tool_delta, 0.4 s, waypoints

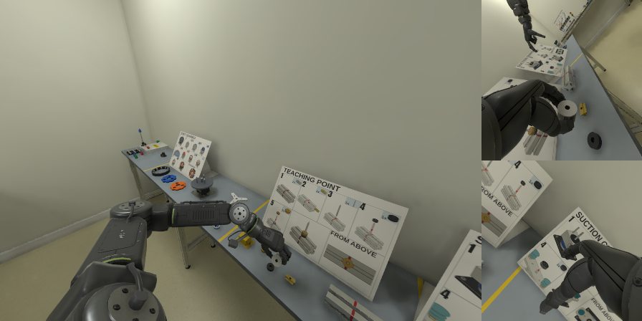R 477 375 113, 0 100 0, 68 0 73, 81, tips 13 -11 103, 20 89 104, 5 90 105, -8 33 56, -18 33 50. L 121 510 349, 31 95 2, -84 27 47, 27, tips 13 -20 104, 20 -60 105, 6 -59 105, -9 -35 47, -18 -35 43. Base. Head 43 24. Camera 591, 0 41 91, 100 0 0

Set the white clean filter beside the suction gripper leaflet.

R500501499500499500500t500500500i500500500r499500500l500500501 L501510491501527470485t501485496i499509498m500507498r501501501l501501501 B500500500
